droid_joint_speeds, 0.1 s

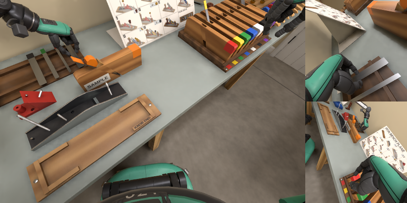R joints 76 83 -48 91 120 -88 -60, 471 -401 971, 1 0 -100, 34 94 0, 8, tips 15 30 125, 16 63 125, 6 44 74, -10 40 66, -22 39 60. L joints 73 41 -52 64 90 -70 -50, 651 240 804, 1 0 -100, -49 87 0, 8, tips 15 -29 124, 16 -61 125, 6 -44 67, -10 -41 60, -21 -40 54. Torso joints 172. Base. Camera 167 -11 1196, 48 -9 -87, -14 -99 3

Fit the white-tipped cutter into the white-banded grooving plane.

[0.00, 0.01, 0.00, 0.00, 0.01, 0.00, 0.00, 0.92, 0.000, 0.000, 0.000, 0.000, 0.000, 0.000, 0.000, 0.000, 0.000, 0.000, 0.000, 0.000, 0.000, 0.000, 0.000, 0.10, 0.08, 0.04, 0.15, 0.00, -0.14, 0.15, 1.00, 0.000, 0.000, 0.000, 0.000, 0.000, 0.000, 0.000, 0.000, 0.000, 0.000, 0.000, 0.000, 0.000, 0.000, 0.000, 0.000, 0.000, 0.000, 0.00]
